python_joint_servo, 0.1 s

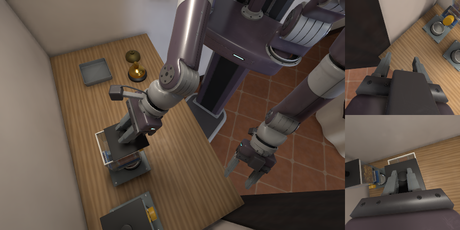R joints -27 36 35 50 131 -46 90, 640 -29 315, 57 -31 -76, -52 -85 -4, 26. L joints 17 29 30 111 -9 -30 2, 501 304 199, 63 11 -77, 17 -99 0, 60. Torso joints 819. Base. Camera 703 151 757, -39 -23 -89, -62 78 7
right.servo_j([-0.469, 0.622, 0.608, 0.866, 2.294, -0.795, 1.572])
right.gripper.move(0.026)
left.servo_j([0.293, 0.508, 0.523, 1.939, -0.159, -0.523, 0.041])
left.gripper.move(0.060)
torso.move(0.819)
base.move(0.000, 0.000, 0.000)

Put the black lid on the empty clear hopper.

right.servo_j([-0.464, 0.624, 0.605, 0.864, 2.295, -0.793, 1.566])
right.gripper.move(0.018)
